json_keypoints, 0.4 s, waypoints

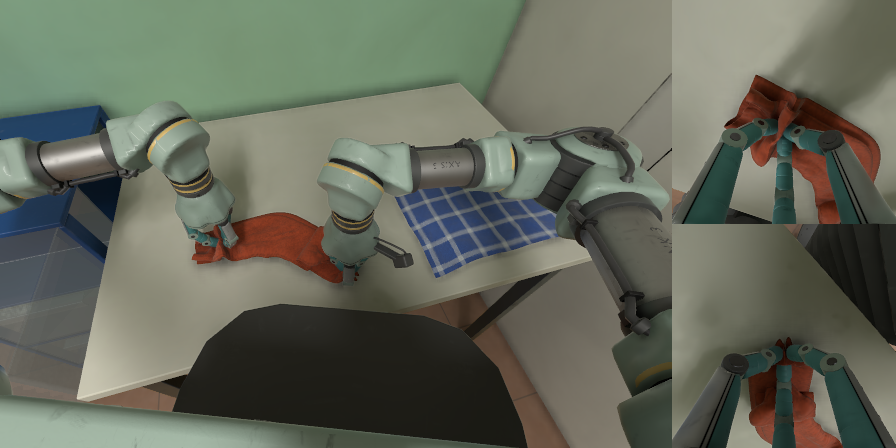R 367 7 816, 0 0 -100, -51 86 0, 6, tips 0 -10 147, 10 6 147, -10 6 146. L 409 255 821, 0 0 -100, 100 -9 0, 4, tips 0 7 146, 14 -7 148, -7 -3 146. Base. Camera 98 8 1310, 60 5 -80, 9 -100 0
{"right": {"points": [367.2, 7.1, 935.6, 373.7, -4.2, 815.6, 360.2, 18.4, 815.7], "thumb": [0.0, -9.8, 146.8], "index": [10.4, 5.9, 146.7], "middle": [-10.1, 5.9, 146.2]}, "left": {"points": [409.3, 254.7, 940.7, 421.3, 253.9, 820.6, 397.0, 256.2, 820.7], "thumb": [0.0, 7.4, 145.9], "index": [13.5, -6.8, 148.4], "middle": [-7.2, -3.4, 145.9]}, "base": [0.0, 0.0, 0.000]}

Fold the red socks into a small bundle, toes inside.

{"right": {"points": [369.1, 11.1, 931.6, 373.8, 2.7, 811.6, 363.4, 19.8, 811.7], "thumb": [0.0, -10.8, 146.8], "index": [8.2, 4.6, 146.6], "middle": [-6.1, 3.9, 147.2]}, "left": {"points": [409.6, 255.6, 939.5, 419.3, 254.4, 819.5, 399.4, 256.3, 819.5], "thumb": [0.0, 4.1, 144.3], "index": [4.0, -1.9, 144.1], "middle": [-3.9, -1.8, 143.5]}, "base": [0.0, -0.2, 0.000]}
